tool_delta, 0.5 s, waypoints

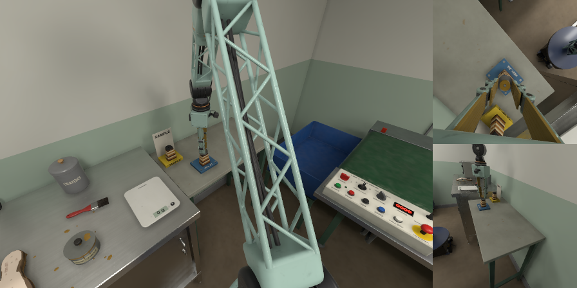R -75 645 829, 0 100 0, -15 0 -99, 41. Camera 779, 0 60 80, 100 0 0

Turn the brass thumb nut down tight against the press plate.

R500500500500500406500
